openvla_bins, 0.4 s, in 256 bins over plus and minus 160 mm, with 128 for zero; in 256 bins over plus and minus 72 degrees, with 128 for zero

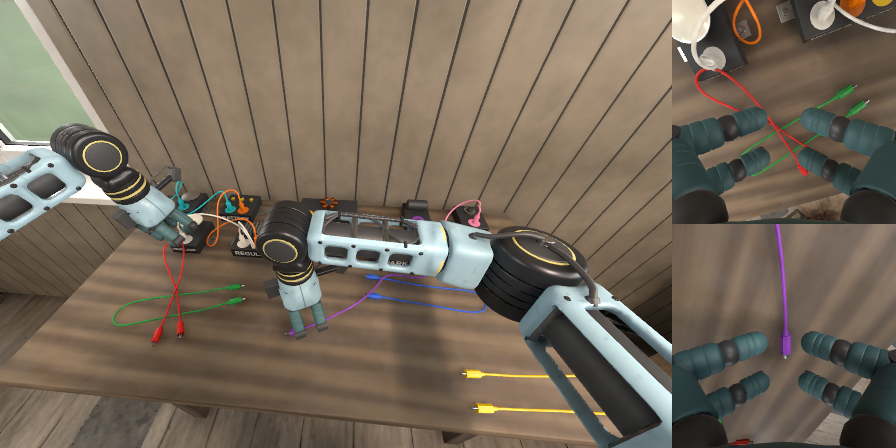R -60 172 494, 3 73 68, 34 64 -69, 22, tips 19 -19 109, 19 20 109, -19 19 109, -19 -20 109. L -340 28 542, 8 61 79, 91 28 -31, 22, tips 19 19 109, 19 -19 109, -19 -19 109, -19 19 109. Base. Camera 527, 0 -74 -68

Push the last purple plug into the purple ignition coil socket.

130 145 142 128 128 127 51 128 128 128 128 128 128 128 128 128 128 128 128 128 128 128 128 128 128 50 128 128 128 128 128 128 128 128 128 128 128 128 128 128 128
